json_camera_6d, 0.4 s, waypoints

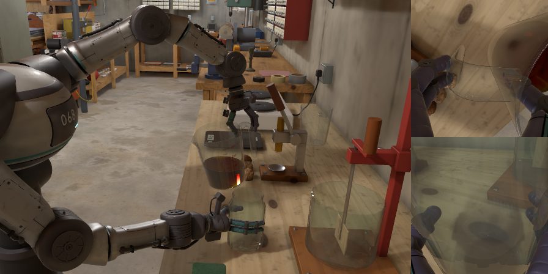R 93 174 821, 88 -4 47, 45 31 -84, 68, tips 0 -37 96, 8 42 97, -8 42 97. L 101 -16 968, 22 96 18, -87 28 -42, 39, tips 0 24 95, 8 -26 96, -8 -26 96. Camera 508, 2 -94 -34
{"right": {"position": [0.093, 0.174, 0.821], "rotation": [0.115, -0.950, -0.290, 0.453, 0.310, -0.836], "gripper": 0.068, "thumb": [0.000, -0.037, 0.096], "index": [0.008, 0.042, 0.097], "middle": [-0.008, 0.042, 0.097]}, "left": {"position": [0.101, -0.016, 0.968], "rotation": [0.449, 0.064, -0.891, -0.866, 0.278, -0.416], "gripper": 0.039, "thumb": [0.000, 0.024, 0.095], "index": [0.008, -0.026, 0.096], "middle": [-0.008, -0.026, 0.096]}}

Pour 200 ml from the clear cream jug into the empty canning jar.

{"right": {"position": [0.093, 0.174, 0.821], "rotation": [0.115, -0.950, -0.290, 0.453, 0.310, -0.836], "gripper": 0.053, "thumb": [0.000, 0.006, 0.085], "index": [0.008, -0.001, 0.091], "middle": [-0.008, -0.002, 0.090]}, "left": {"position": [0.130, -0.032, 0.924], "rotation": [0.581, 0.056, -0.812, -0.708, 0.527, -0.470], "gripper": 0.024, "thumb": [0.000, -0.015, 0.070], "index": [0.008, 0.010, 0.081], "middle": [-0.008, 0.010, 0.081]}}
